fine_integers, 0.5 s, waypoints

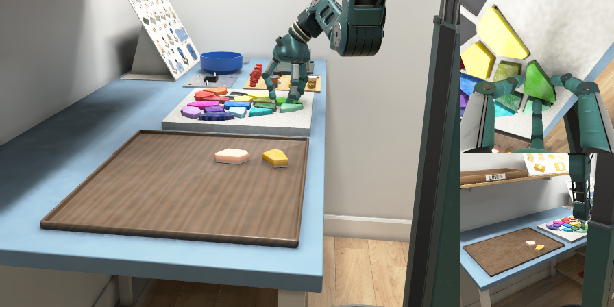R 236 -337 41, 10 8 -99, -96 27 -7, 53, tips 0 -35 153, 31 18 153, -30 17 153. Base. Camera 262 1184 395, 8 -94 -32, -100 -8 0
23623,-33737,4147,-18318,23981,56,5305,0,-3461,15275,3067,1771,15265,-2983,1722,15279,0,0,0

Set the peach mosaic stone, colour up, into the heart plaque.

28117,-28003,7139,-20903,22090,309,7084,0,-4420,15270,3807,2178,15260,-3780,2163,15275,4,1,0
